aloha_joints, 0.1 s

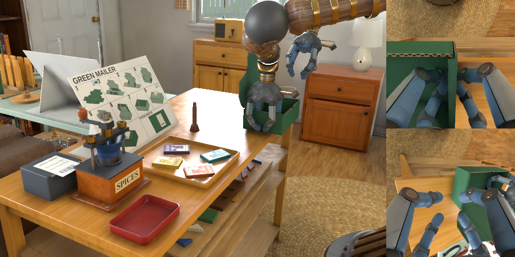R joints 79 81 -103 121 95 -60 -13, 554 -272 169, 9 49 -87, 62 66 43, 50, tips 0 -35 179, 35 0 179, 0 35 179, -34 0 178. L joints 33 78 -112 107 71 -73 34, 580 70 25, 0 0 -100, -71 71 0, 13, tips 0 21 175, 13 -1 174, 1 -12 174, -19 1 175. Torso joints 352. Base. Camera 165 1340 537, 46 -81 -37, -87 -50 0
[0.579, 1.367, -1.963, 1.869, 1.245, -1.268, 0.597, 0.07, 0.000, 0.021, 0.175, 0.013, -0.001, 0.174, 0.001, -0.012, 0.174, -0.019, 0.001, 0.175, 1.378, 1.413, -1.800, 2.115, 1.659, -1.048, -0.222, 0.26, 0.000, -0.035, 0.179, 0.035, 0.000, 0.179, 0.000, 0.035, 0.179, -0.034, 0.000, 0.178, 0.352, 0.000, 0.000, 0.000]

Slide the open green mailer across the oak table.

[0.568, 1.368, -1.954, 1.832, 1.262, -1.264, 0.567, 0.00, 0.000, 0.015, 0.172, 0.001, 0.002, 0.166, -0.001, 0.000, 0.167, -0.008, -0.007, 0.169, 1.377, 1.413, -1.800, 2.115, 1.659, -1.048, -0.223, 0.25, 0.000, -0.034, 0.178, 0.036, 0.000, 0.179, 0.000, 0.035, 0.179, -0.034, 0.000, 0.179, 0.352, 0.000, 0.000, 0.000]
